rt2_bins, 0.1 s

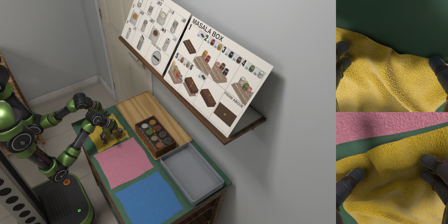R 510 -122 17, 0 0 -100, -99 15 0, 74, tips 0 -47 145, 12 45 147, -12 45 147. L 497 65 17, 0 0 -100, 99 11 0, 106, tips 0 60 146, 12 -63 147, -12 -64 147. Base. Camera 228 -1177 1343, 38 58 -72, 84 -55 0

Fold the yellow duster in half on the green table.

0 128 128 128 128 128 128 95 128 128 128 128 128 128 128 128 128 128 129 128 130 127 129 40 128 128 128 128 128 128 128 128 128 128 128 128
